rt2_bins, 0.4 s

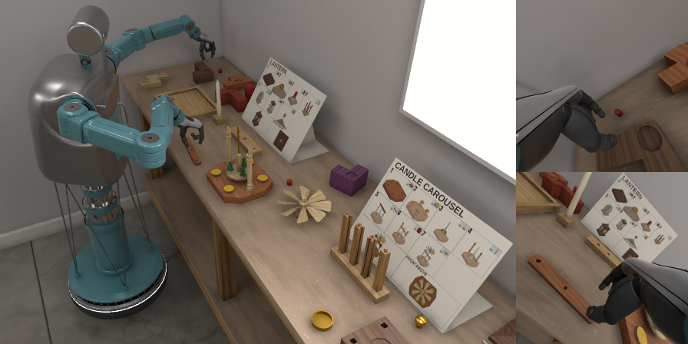R 433 -49 77, 0 0 -100, 92 40 0, 24, tips 16 20 124, 15 73 126, 7 43 74. L 468 742 106, 0 0 -100, -77 -64 0, 24, tips 15 -20 124, 15 -73 125, 7 -44 74. Base. Camera 592 -1635 1084, 5 81 -59, 100 -6 0

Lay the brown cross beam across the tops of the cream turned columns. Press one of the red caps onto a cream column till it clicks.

0 128 128 128 128 128 128 193 128 128 128 128 128 128 128 128 128 128 128 128 128 128 128 193 128 128 128 128 128 128 128 128 128 122 193 111
